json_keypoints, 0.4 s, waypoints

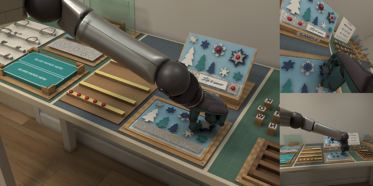R 334 -620 3, 3 -3 -100, 63 -77 4, 13, tips 17 26 106, 17 65 108, 6 44 67, -10 41 59, -21 40 54. Base. Camera -425 -612 644, 80 18 -58, 21 -98 -2
{"arm": {"points": [330.7, -616.5, 123.4, 323.3, -607.4, 2.8, 344.4, -633.0, 4.2], "thumb": [16.9, 26.5, 106.3], "index": [17.5, 65.0, 107.8], "middle": [6.5, 44.3, 67.1], "ring": [-9.6, 41.4, 58.9], "little": [-21.1, 40.3, 53.7]}, "base": [0.0, 0.0, 0.000]}

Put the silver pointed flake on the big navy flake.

{"arm": {"points": [330.7, -616.6, 120.1, 321.2, -605.0, -0.5, 346.1, -635.3, 1.0], "thumb": [16.4, 21.6, 107.1], "index": [17.0, 69.3, 107.6], "middle": [6.5, 43.9, 66.9], "ring": [-9.7, 41.5, 58.8], "little": [-20.8, 40.2, 53.9]}, "base": [-0.2, 0.1, 0.000]}
